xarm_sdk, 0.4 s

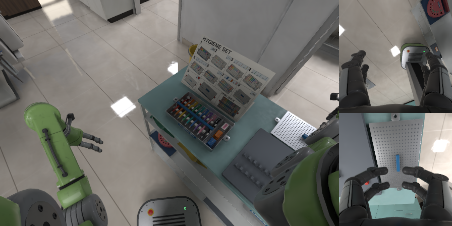R 365 -725 1023, 0 -1 -100, 58 -82 0, 27, tips 19 -22 130, 18 21 130, -18 21 131, -18 -21 131. L 382 334 988, 0 0 -100, 0 -100 0, 126, tips 18 74 147, 18 -74 147, -18 -74 147, -18 74 147. Base. Head -6 57. Camera 102 -9 1640, 54 -5 -84, -10 -100 0
right.set_servo_cartesian([365.1, -724.7, 1023.1, 179.8, 0.4, 35.3])
right.set_gripper_position(181)
right.move_thumb(18.9, -21.6, 130.3)
right.move_index(18.4, 21.3, 130.5)
right.move_middle(-18.4, 21.3, 130.6)
right.move_ring(-18.4, -21.0, 130.7)
left.set_servo_cartesian([381.5, 333.7, 987.8, -179.9, 0.1, 0.0])
left.set_gripper_position(850)
left.move_thumb(18.4, 74.0, 146.6)
left.move_index(18.4, -74.1, 146.5)
left.move_middle(-18.4, -74.1, 146.5)
left.move_ring(-18.4, 74.1, 146.5)
base.move(0.0, 0.0, 0.0)
head.move(-5.6, 57.3)

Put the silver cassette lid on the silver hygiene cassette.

right.set_servo_cartesian([365.0, -723.8, 1024.0, 179.7, 0.4, 35.3])
right.set_gripper_position(183)
right.move_thumb(18.9, -21.8, 130.3)
right.move_index(18.4, 20.7, 130.3)
right.move_middle(-18.4, 21.7, 130.5)
right.move_ring(-18.4, -21.4, 130.6)
left.set_servo_cartesian([381.5, 335.0, 987.4, -180.0, 0.1, 0.0])
base.move(-32.2, -28.1, 1.8)
